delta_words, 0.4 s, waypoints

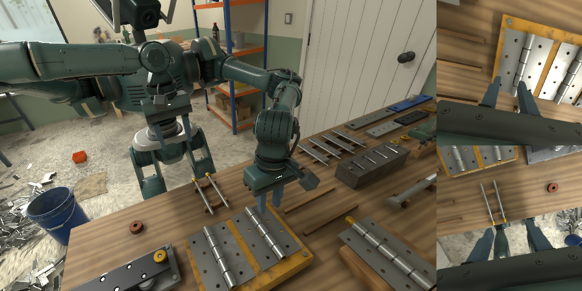R -142 287 458, 3 100 -6, -91 0 -41, 60. L 81 404 322, -1 100 -3, -91 -2 -41, 32. Base. Camera 509, -6 57 82, 99 10 0

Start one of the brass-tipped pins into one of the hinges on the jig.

R right 23 down 120 away 18 tipnear 4 tipright 2 close 25 L right 64 up 3 away 93 tipnear 6 tipleft 7 B500500500
